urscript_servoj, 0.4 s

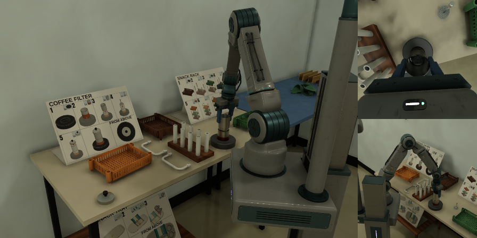R joints 59 28 -18 119 23 29 -39, 197 -440 916, 8 -10 -99, -81 -58 0, 57. Torso joints 532. Base. Camera 239 986 1494, 12 -92 -38, -99 -14 1
servoj([1.0302, 0.4842, -0.3132, 2.0754, 0.3994, 0.5129, -0.6889])
rq_move(123)
set_torso([0.532])
set_base([0.000, 0.000, 0.0000])

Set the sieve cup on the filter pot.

servoj([1.0503, 0.5138, -0.2908, 2.0803, 0.4212, 0.4776, -0.7113])
rq_move(148)
set_base([0.000, 0.000, -0.0001])
